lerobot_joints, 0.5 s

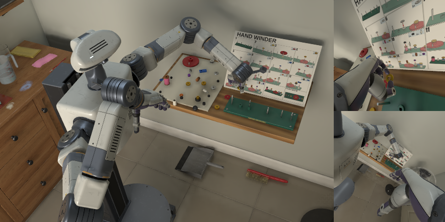R joints -67 130 126 118 -49 89 -172, 299 -118 458, -1 0 -100, 18 98 0, 96, tips 15 -12 123, 21 106 124, 4 106 125, -13 107 122, -28 104 102. L joints 101 68 -121 94 68 -98 148, 470 538 65, 7 5 -100, 48 -88 -1, 11, tips 17 -28 107, 18 -64 108, 6 -44 63, -10 -42 56, -22 -41 51. Torso joints 694. Base. Camera 680 -744 1186, -32 64 -70, 93 36 -9
{"right_j1.pos": -66.6, "right_j2.pos": 129.8, "right_j3.pos": 126.1, "right_j4.pos": 118.1, "right_j5.pos": -48.5, "right_j6.pos": 88.6, "right_j7.pos": -172.2, "right_grip.pos": 100, "right_thumb_x.pos": 15.0, "right_thumb_y.pos": -12.0, "right_thumb_z.pos": 123.1, "right_index_x.pos": 21.1, "right_index_y.pos": 105.6, "right_index_z.pos": 124.2, "right_middle_x.pos": 4.0, "right_middle_y.pos": 106.3, "right_middle_z.pos": 125.3, "right_ring_x.pos": -12.5, "right_ring_y.pos": 106.7, "right_ring_z.pos": 121.6, "right_little_x.pos": -28.1, "right_little_y.pos": 104.4, "right_little_z.pos": 102.2, "left_j1.pos": 100.9, "left_j2.pos": 67.9, "left_j3.pos": -121.2, "left_j4.pos": 93.8, "left_j5.pos": 67.6, "left_j6.pos": -97.6, "left_j7.pos": 147.8, "left_grip.pos": 11, "left_thumb_x.pos": 17.2, "left_thumb_y.pos": -28.4, "left_thumb_z.pos": 106.9, "left_index_x.pos": 17.7, "left_index_y.pos": -64.0, "left_index_z.pos": 108.2, "left_middle_x.pos": 6.2, "left_middle_y.pos": -44.3, "left_middle_z.pos": 63.1, "left_ring_x.pos": -10.3, "left_ring_y.pos": -41.6, "left_ring_z.pos": 56.5, "left_little_x.pos": -21.9, "left_little_y.pos": -41.5, "left_little_z.pos": 51.4, "t1.pos": 694.3, "forward.pos": 0.0, "left.pos": 0.0, "turn_left.pos": 0.0}

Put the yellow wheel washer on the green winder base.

{"right_j1.pos": -66.6, "right_j2.pos": 129.8, "right_j3.pos": 126.1, "right_j4.pos": 118.1, "right_j5.pos": -48.6, "right_j6.pos": 88.6, "right_j7.pos": -172.2, "right_grip.pos": 100, "right_thumb_x.pos": 14.9, "right_thumb_y.pos": -12.0, "right_thumb_z.pos": 123.1, "right_index_x.pos": 21.1, "right_index_y.pos": 105.6, "right_index_z.pos": 124.3, "right_middle_x.pos": 3.9, "right_middle_y.pos": 106.3, "right_middle_z.pos": 125.3, "right_ring_x.pos": -12.6, "right_ring_y.pos": 106.7, "right_ring_z.pos": 121.6, "right_little_x.pos": -28.2, "right_little_y.pos": 104.3, "right_little_z.pos": 102.2, "left_j1.pos": 104.0, "left_j2.pos": 61.2, "left_j3.pos": -122.2, "left_j4.pos": 93.4, "left_j5.pos": 59.5, "left_j6.pos": -85.3, "left_j7.pos": 125.0, "left_grip.pos": 0, "left_thumb_x.pos": 16.8, "left_thumb_y.pos": -32.3, "left_thumb_z.pos": 104.7, "left_index_x.pos": 18.7, "left_index_y.pos": -58.5, "left_index_z.pos": 105.9, "left_middle_x.pos": 6.2, "left_middle_y.pos": -44.5, "left_middle_z.pos": 63.0, "left_ring_x.pos": -10.2, "left_ring_y.pos": -43.5, "left_ring_z.pos": 55.6, "left_little_x.pos": -21.3, "left_little_y.pos": -40.7, "left_little_z.pos": 51.9, "t1.pos": 694.4, "forward.pos": 0.0, "left.pos": -0.1, "turn_left.pos": 0.0}
